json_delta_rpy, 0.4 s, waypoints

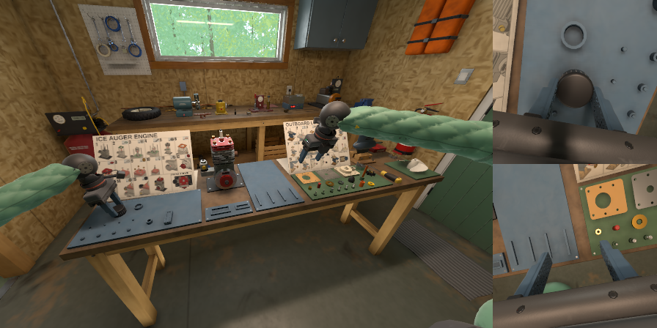R 663 -437 193, 35 0 -94, -1 -100 0, 70. L 752 357 26, 0 -17 -99, -100 2 0, 47. Base. Camera 147 -24 518, 84 -23 -50, -26 -97 0

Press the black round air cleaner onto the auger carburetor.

{"right": {"position": {"x": 0.1, "y": 0.0, "z": -0.1}}, "left": {"position": {"x": 3.0, "y": -11.7, "z": 36.8}, "rotation": {"roll": 0.0, "pitch": -0.1, "yaw": 0.0}, "grip": 0.34}}
